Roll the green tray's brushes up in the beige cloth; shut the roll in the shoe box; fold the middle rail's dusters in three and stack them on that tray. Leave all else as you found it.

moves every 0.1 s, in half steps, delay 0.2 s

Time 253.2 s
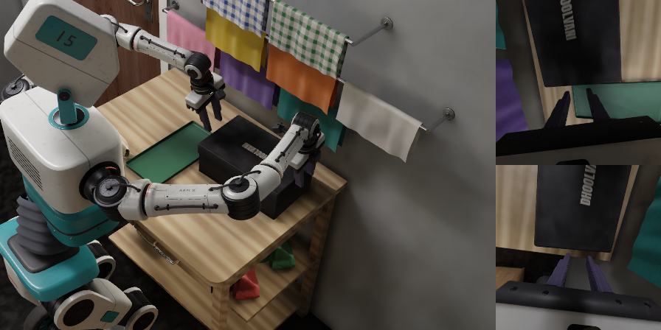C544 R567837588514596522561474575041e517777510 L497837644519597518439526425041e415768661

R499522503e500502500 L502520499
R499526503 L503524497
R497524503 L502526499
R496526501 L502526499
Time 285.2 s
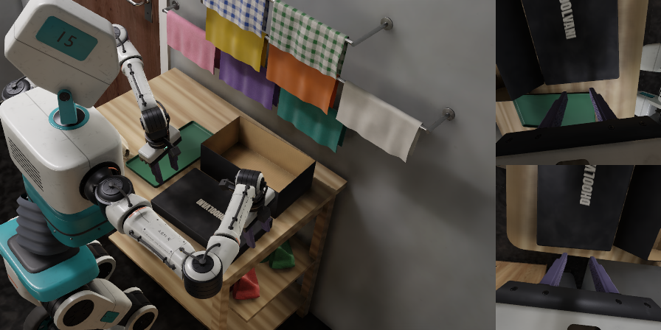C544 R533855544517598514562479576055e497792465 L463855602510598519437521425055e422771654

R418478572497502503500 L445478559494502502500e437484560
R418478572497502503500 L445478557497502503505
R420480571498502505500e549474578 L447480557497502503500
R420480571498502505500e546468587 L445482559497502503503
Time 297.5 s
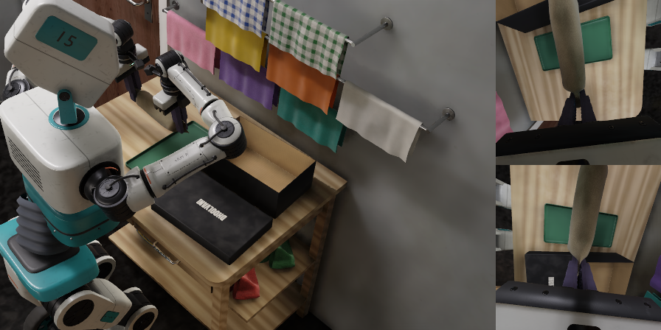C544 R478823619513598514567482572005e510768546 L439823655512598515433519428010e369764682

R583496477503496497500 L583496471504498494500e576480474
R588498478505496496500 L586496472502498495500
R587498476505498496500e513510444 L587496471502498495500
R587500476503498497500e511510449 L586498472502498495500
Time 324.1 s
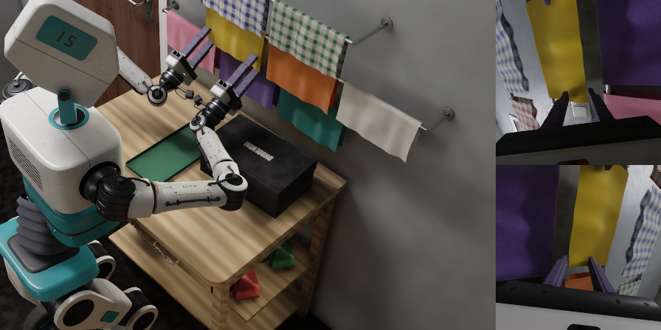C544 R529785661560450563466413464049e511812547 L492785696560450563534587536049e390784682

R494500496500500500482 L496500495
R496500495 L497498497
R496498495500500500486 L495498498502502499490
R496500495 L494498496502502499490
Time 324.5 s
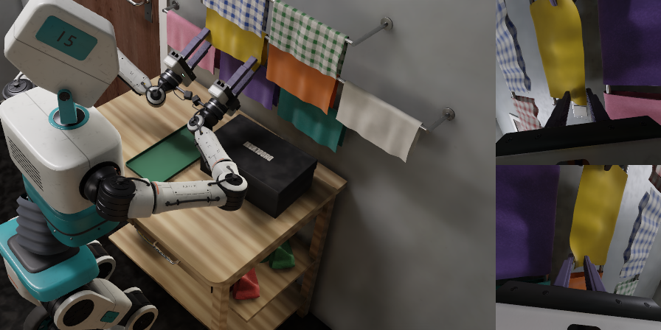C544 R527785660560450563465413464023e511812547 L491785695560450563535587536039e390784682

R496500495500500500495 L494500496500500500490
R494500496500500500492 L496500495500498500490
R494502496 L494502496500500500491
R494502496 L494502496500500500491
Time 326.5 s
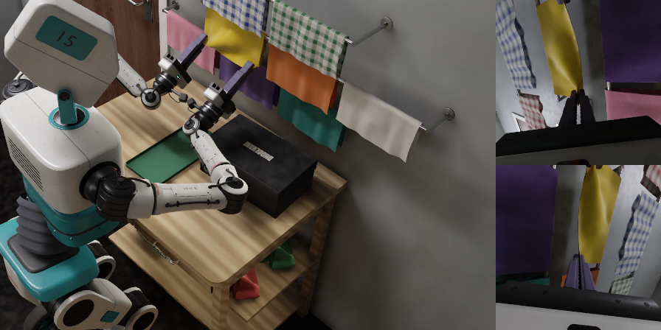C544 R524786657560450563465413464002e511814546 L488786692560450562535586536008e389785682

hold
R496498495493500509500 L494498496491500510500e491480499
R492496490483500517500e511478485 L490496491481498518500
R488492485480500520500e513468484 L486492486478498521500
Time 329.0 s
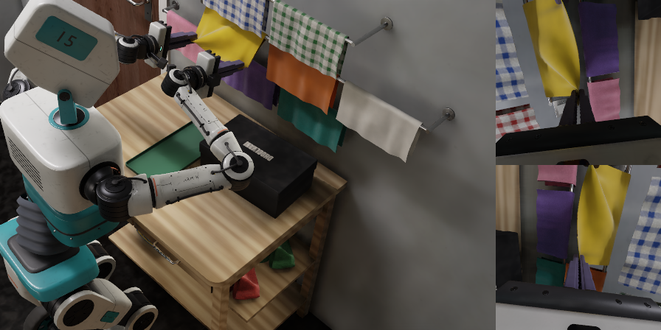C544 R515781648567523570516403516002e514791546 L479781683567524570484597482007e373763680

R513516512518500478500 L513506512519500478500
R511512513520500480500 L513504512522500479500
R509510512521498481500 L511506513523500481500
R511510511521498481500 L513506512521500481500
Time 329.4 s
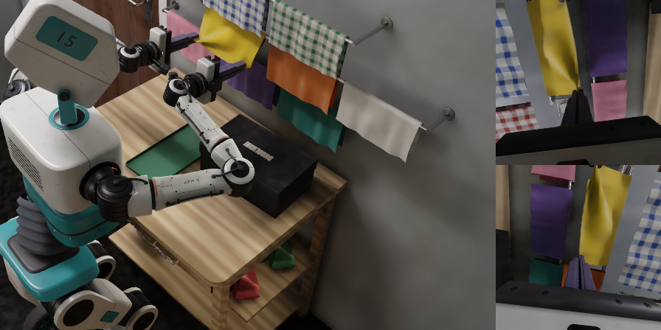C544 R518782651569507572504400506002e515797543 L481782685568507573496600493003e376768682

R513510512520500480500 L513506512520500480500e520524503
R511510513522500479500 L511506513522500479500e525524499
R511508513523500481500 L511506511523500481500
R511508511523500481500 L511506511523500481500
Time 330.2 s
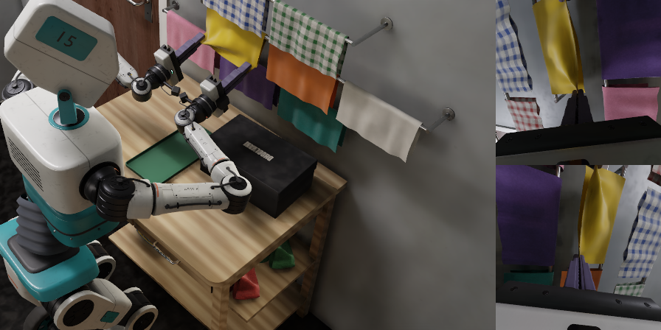C544 R523786656564465568475406475002e513812543 L486785691564464568525593526003e386780683

R507506508513500489500 L507504506513500489500
R506504504505500496540 L503502501
R505500502
R506502504498500501510
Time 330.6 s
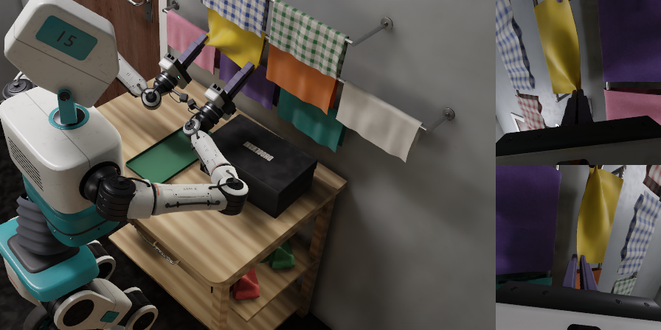C544 R525787658560451563466413464029e511814545 L488786693560450563534587536003e389784682

R507504506
R506502504
hold
hold
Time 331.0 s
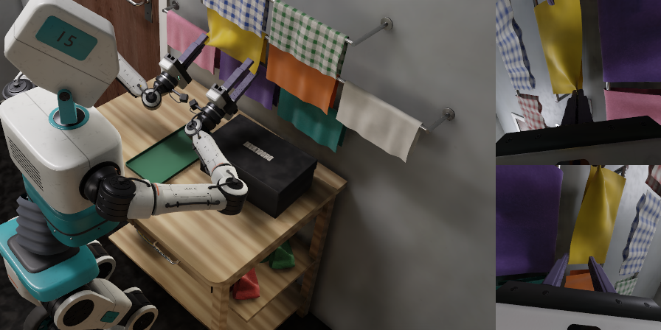C544 R526788659560451563466413465050e511814546 L488786693560450563534587536003e389784682

hold
hold
hold
hold
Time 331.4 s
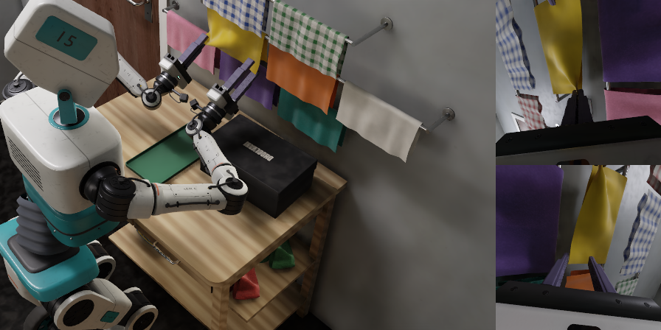C544 R526788659560451563466413465050e511814546 L488786693560450563534587536003e389784682

hold
hold
hold
hold
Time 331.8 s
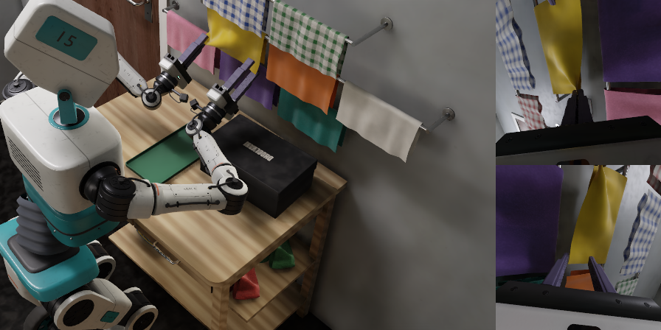C544 R526788659560451563466413465050e511814546 L488786693560450563534587536003e389784682

hold
hold
hold
hold
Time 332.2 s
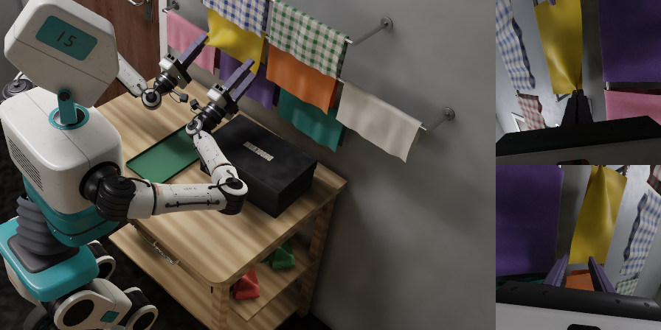C544 R526788659560451563466413465050e511814546 L488786693560450563534587536003e389784682

hold
hold
hold
hold
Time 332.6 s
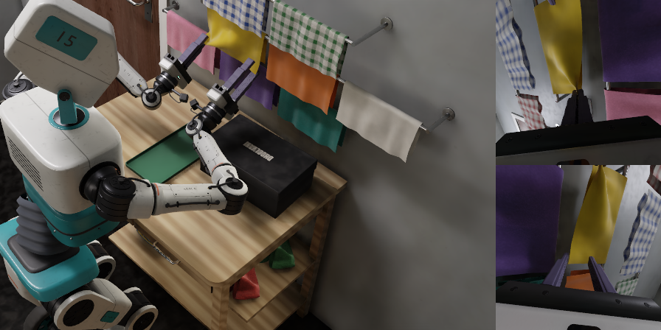C544 R526788659560451563466413465050e511814546 L488786693560450563534587536003e389784682

hold
hold
hold
hold
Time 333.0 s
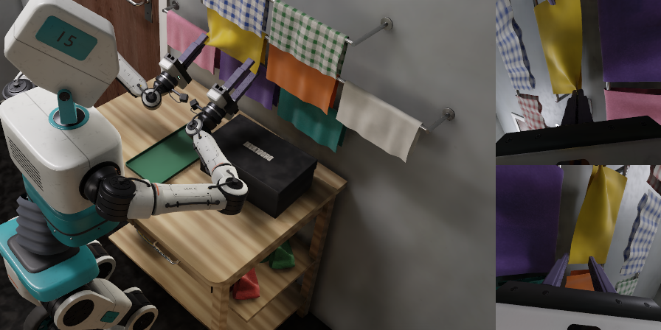C544 R526788659560451563466413465050e511814546 L488786693560450563534587536003e389784682

hold
hold
hold
hold
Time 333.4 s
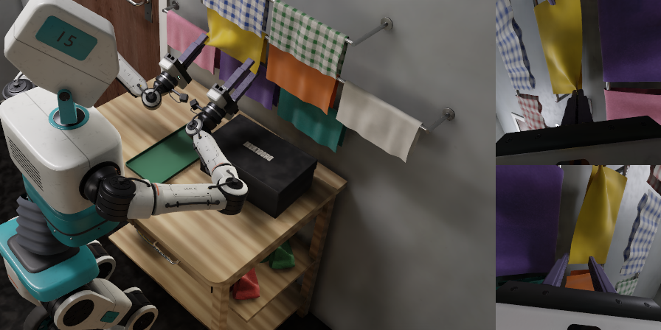C544 R526788659560451563466413465050e511814546 L488786693560450563534587536003e389784682

hold
hold
hold
hold
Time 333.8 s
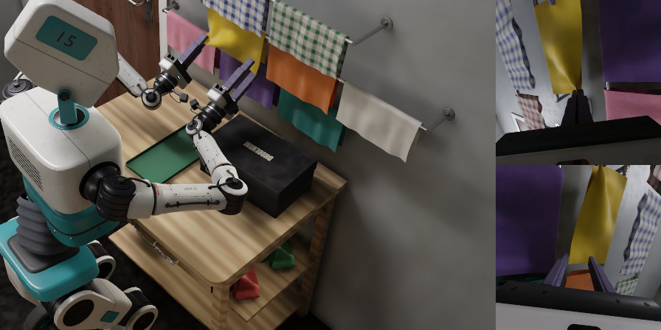C544 R526788659560451563466413465050e511814546 L488786693560450563534587536003e389784682

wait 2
R500498500502500499492
R498496501504500499478
R496498500
R494498500500500500465
R495498498
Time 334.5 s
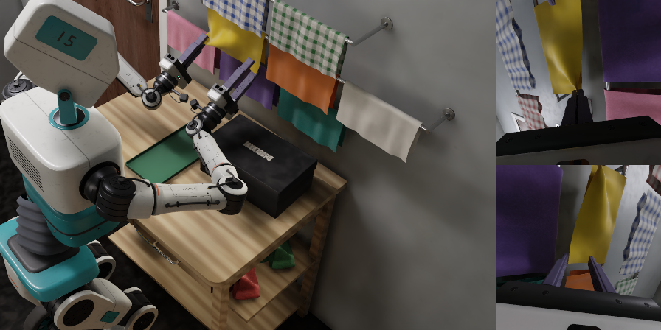C544 R526787659560450562465414464038e511815546 L488786693560450563534587536003e389784682

R494496496500500500486
R496498495
R496498495
R496498495
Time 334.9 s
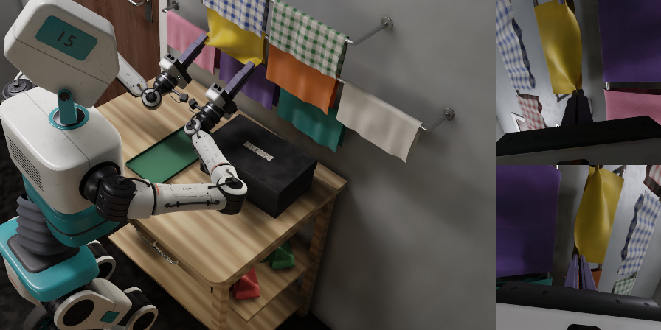C544 R525787658560450563465413464002e511815546 L488786693560450563534587536003e389784682

R495500493
R497500493
R497500493
R498500494
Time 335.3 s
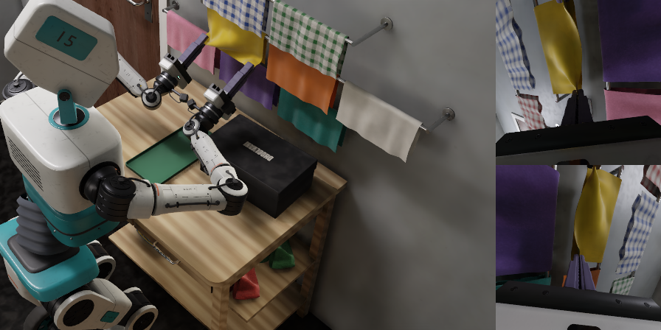C544 R524786657560450563465413464002e511815545 L488786693560450563534587536003e389784682

R498500494
R499500496
R499500498
hold
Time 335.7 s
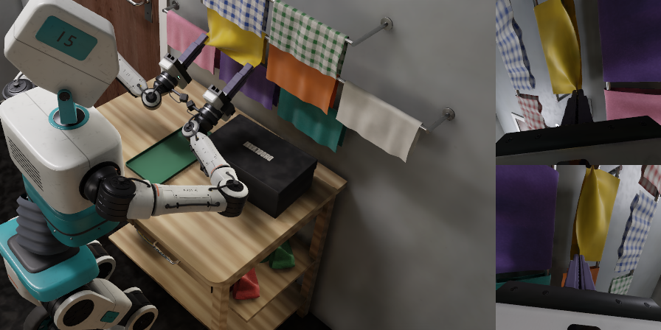C544 R523786656560450563466413464002e511815544 L488786693560450563534587536003e389784682

hold
R502496499492502507500 L497498497492502507500
R502494499483502517500 L493496494482504515500
R497490497478502521500e511470494 L490492491479502519500e468464506
R494492496478500521500 L490494491480500520500e475462501
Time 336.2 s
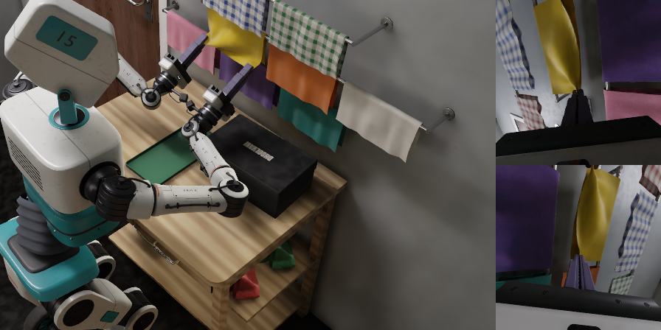C544 R524786656562455564469411468002e512813543 L487786692562455564531589532003e386782683

R493494494480500520500 L492494490480500520500
R490494491480500520500 L490494491480500520500
R488492490480500520500 L489492489480500520500
R489494487480500520500 L488492490478500521500
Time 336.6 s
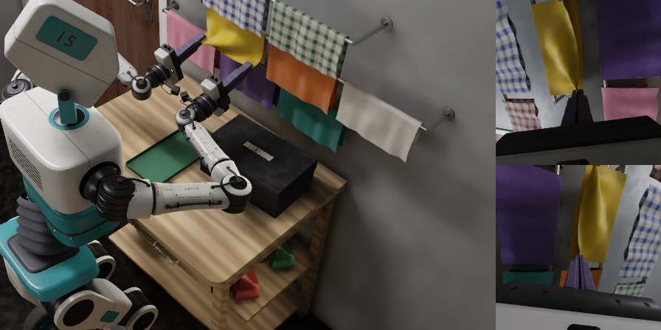C544 R522785654568476570483403483002e514807542 L485784690568476569517597517003e380775683

R489494487480500520500 L487492488478500521500
R487492488478500521500 L485494489480500520500
R485492489478500521500 L486494486480500520500
R484492487480500520500e499460509 L484494487480498520500e486466490
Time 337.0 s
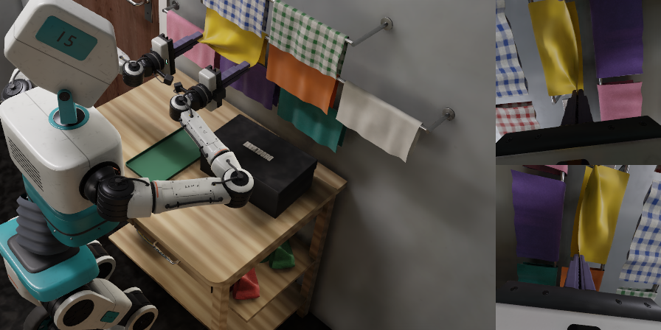C544 R520783652570497572498400498002e515801543 L483783688570498572502600502003e375769682

R484492485480500520500 L484492485480498520500e487464488
R484492485478500521500 L484492485479500519500
R483492483478500521500 L483492483477500519500
R482492481478500521500 L481492484478500521500
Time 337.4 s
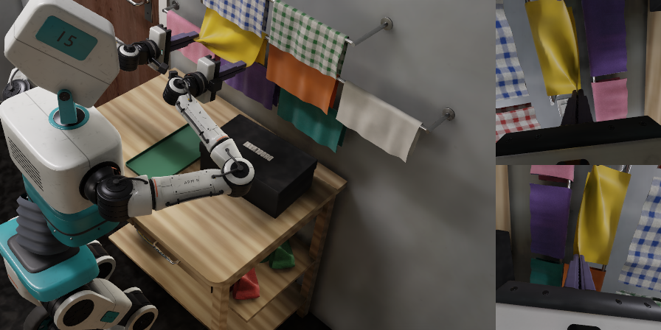C544 R516781648568519571513402514002e514792546 L479781684568519571487598487003e372762680

R477490479479500523500 L477490479479500523500
R474488478479502523500 L474488478478500521500
R473488474478500521500 L471488475478500521500
R472490472478500521500e489456511 L470490473478500521500
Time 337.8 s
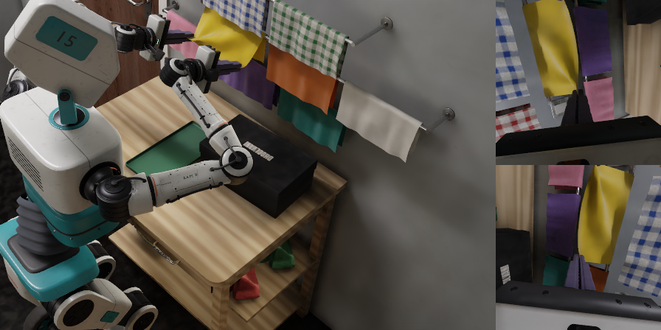C544 R512779644563541566529409529002e512785550 L475779680564541566472591471003e370757678

R470490471480500520500e488444502 L470492471478500521500
R470490471479500519500e488440496 L468492472480500520500
R470494471481500518500e489448493 L470494471482500520500
R470496473483500517500e489454493 L470494473483500517500
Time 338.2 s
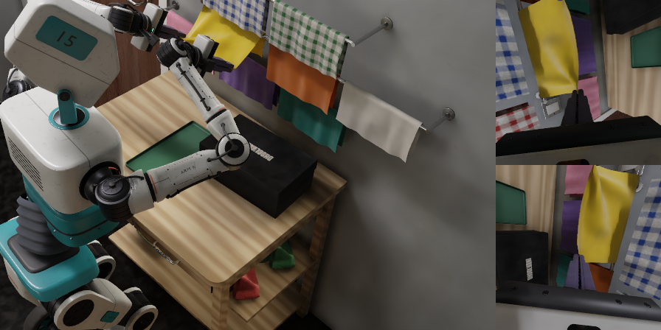C544 R505777638555560558541420543002e510774550 L468777674556560557458580457003e369753676

R472498472483502517500e488458492 L471498475483500517500
R470500473483502517500e488460492 L473500474484500515500
R470500471485502516500e488462490 L473502474486500514500
R470502471486502514500e488464490 L473502474486502514500
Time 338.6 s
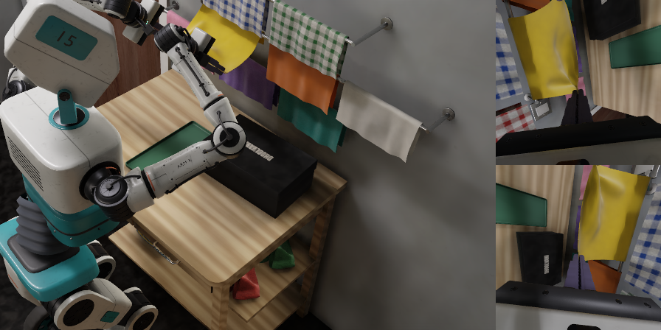C544 R499776632547574548551432553002e507765549 L462776668547574548448567447003e370750674

R469502469486504514500e487466488 L473502474487504516500
R469502469486504514500e487466488 L474502476486504514500
R469502469486504514500e487468488 L474504476486504514500
R468504467488506513500e488468485 L474504476488506513500
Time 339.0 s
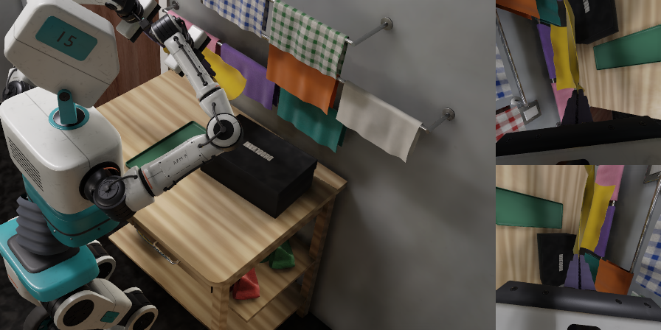C544 R492776625540583539559444558002e504757546 L456776662540583539441556442003e370749673

R468506465490506512500e487470483 L475506473490506512500
R466506466490506512500e487472483 L476506475490506512500e491488493
R466508466490506512500e487472483 L476506475492506512500e483482489
R466508468491506510500e487474483 L476506477491506510500e486488492
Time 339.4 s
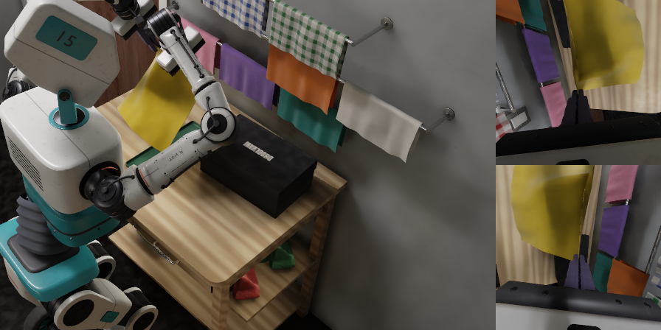C544 R485777618533589530566455560002e502750543 L450777656533589530433545440003e369748672

R480506480494504507500e492484490 L485506484
hold
L500502500
hold
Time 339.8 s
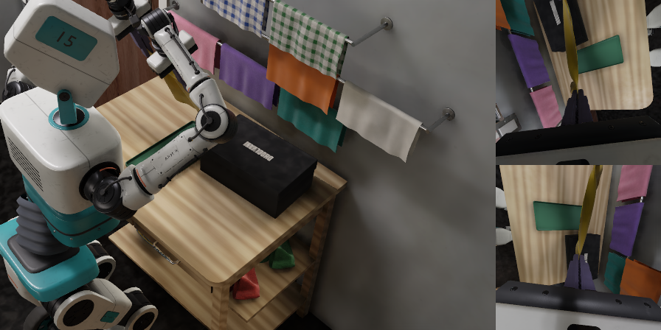C544 R480779612529593524571462560002e500747540 L446778652529593524429538440003e368746671

hold
hold
hold
hold
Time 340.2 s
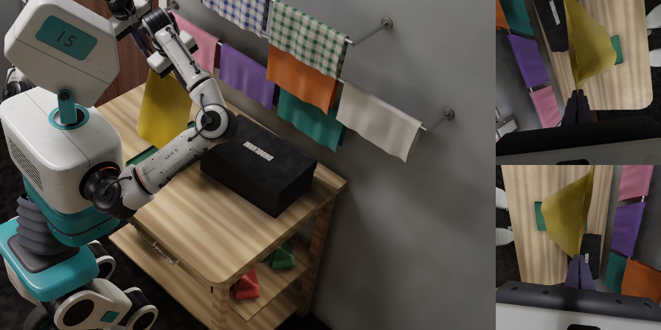C544 R480779612529593524571462560002e500747540 L446779652529593524429538440003e367746672

hold
hold
hold
hold
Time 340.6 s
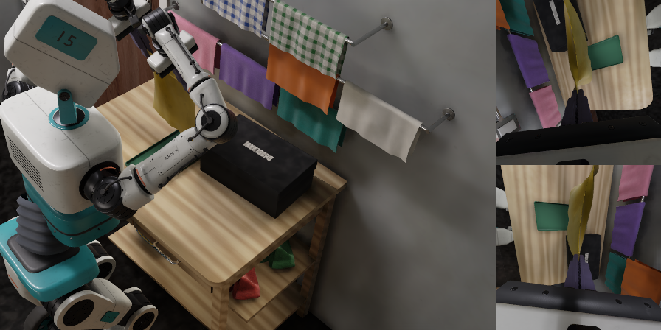C544 R480779612529593524571462560002e500747540 L446779652529593524429538440003e368746672

hold
hold
hold
hold
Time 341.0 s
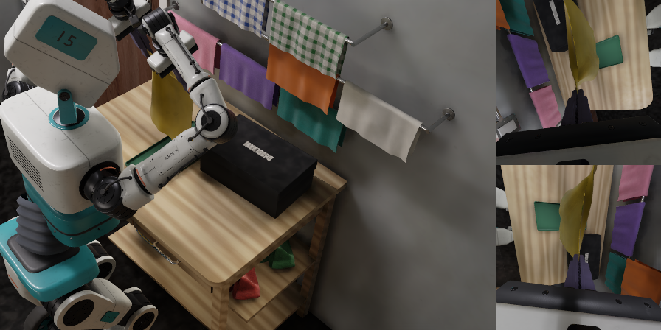C544 R480779612529593524571462560002e500747540 L446779652529593524429538440003e368746672

hold
hold
hold
hold
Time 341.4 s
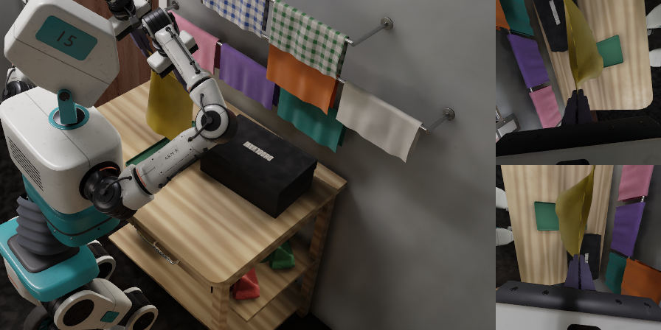C544 R480779612529593524571462560002e500747540 L446779652529593524429538440003e368746672

hold
hold
hold
hold
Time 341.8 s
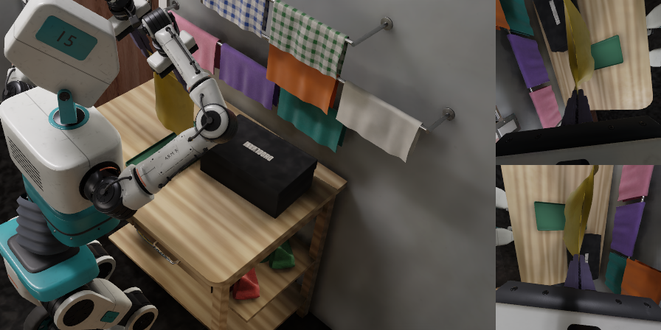C544 R480779612529593524571462560002e500747540 L446779652529593524429538440003e368746672

hold
hold
hold
hold
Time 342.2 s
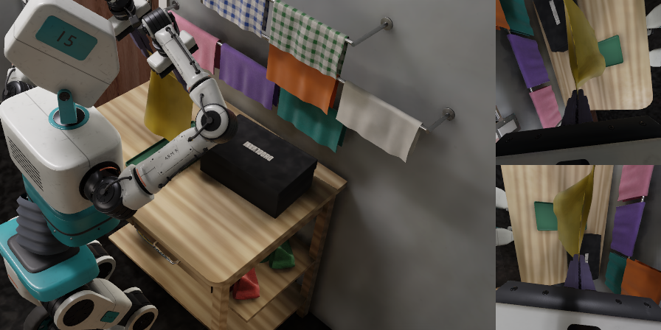C544 R480779612529593524571462560002e500747540 L446779652529593524429538440003e368746672

hold
hold
hold
hold
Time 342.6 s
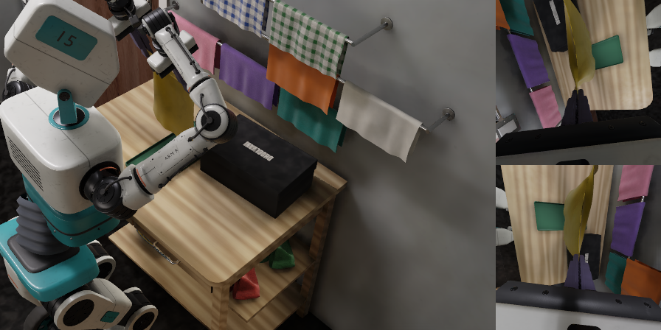C544 R480779612529593524571462560002e500747540 L446779652529593524429538440003e368746672

hold
hold
hold
hold
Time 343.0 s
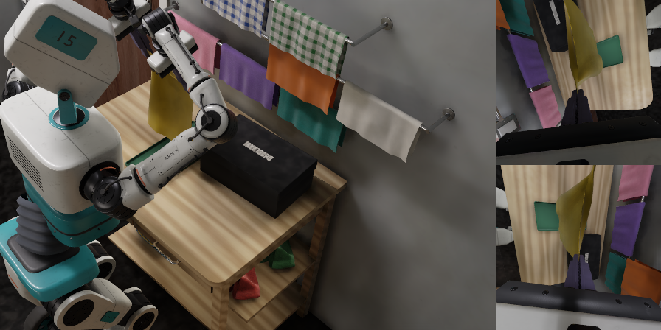C544 R480779612529593524571462560002e500747540 L446779652529593524429538440003e368746672

hold
hold
hold
hold
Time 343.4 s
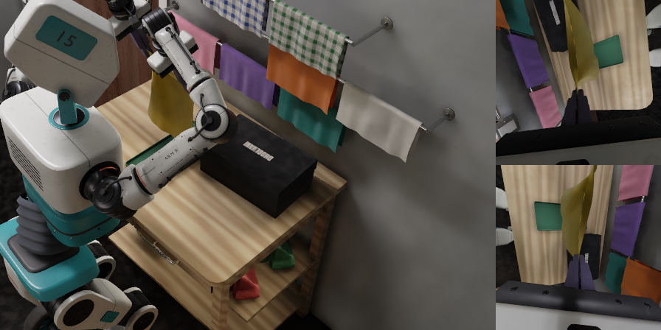C544 R480779612529593524571462560002e500747540 L446779652529593524429538440003e368746672

hold
hold
hold
hold
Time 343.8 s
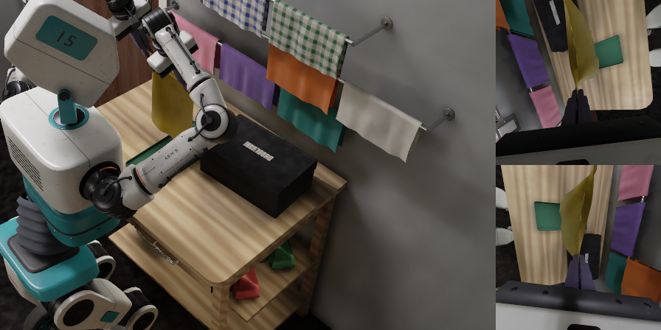C544 R480779612529593524571462560002e500747540 L446779652529593524429538440003e368746672

hold
hold
hold
hold
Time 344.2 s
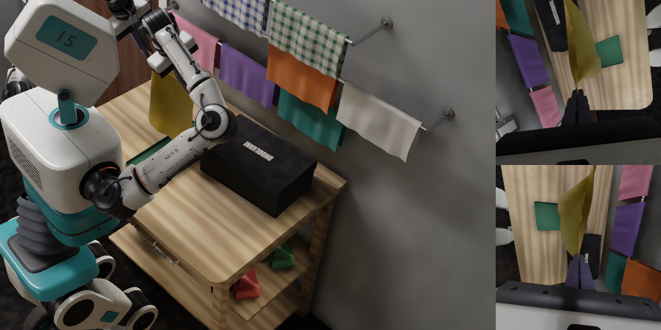C544 R480779612529593524571462560002e500747540 L446779652529593524429538440003e368746672

hold
R493502492498512505500e492488495 L510502505501512502500
R486504486495524510500e482476492 L521506509502524506500
R483506483494528513500e479472489 L523508510502528506500
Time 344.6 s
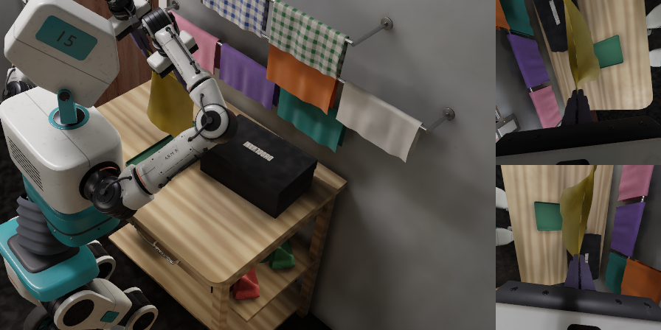C544 R480779612529593524571463559002e499746540 L447779652529593524428538441003e368746672

R484508485494528513500e481474488 L525508510502526506500
R482506486496526512500e481476490 L526508507504526505500
R482508487496526512500e487484494 L526508507504526505500
R483508489498526511500 L526508507503526503500
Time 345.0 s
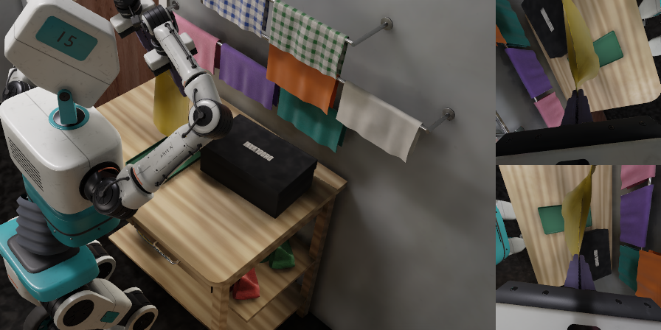C544 R476780609524596514585472544002e495740538 L452780655529594520417535457003e372749673

R481508490499526513500 L528508507503526503500
R481508490497526514500 L529508504503528503500
R482508492497528514500 L529508502505528502500
R481508494499528513500 L529510504505526502500
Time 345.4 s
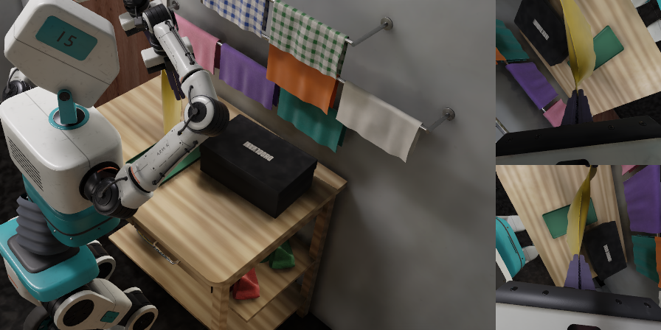C544 R472782606517598509594481527002e494739538 L458782656530594516409533476003e376751674

R482510496500526513500 L529508502503526503500
R482510496500526513500 L530508499503526503500
R482508496499526513500 L530508499504526500500
R480508499499526513500 L530510499504526500500
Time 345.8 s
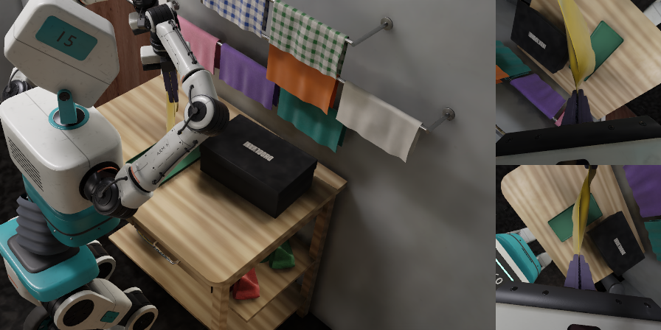C544 R468784605509599505599490507002e495740538 L464784657530595512405531496003e381753673

R481510501500526513500 L529510498504526500500
R484510502502526512500e499496492 L531508497504526500500e521502494
R482508504502526512500 L530508495504526500500e525502493
R483508506502526512500 L530508495504526500500e523504493
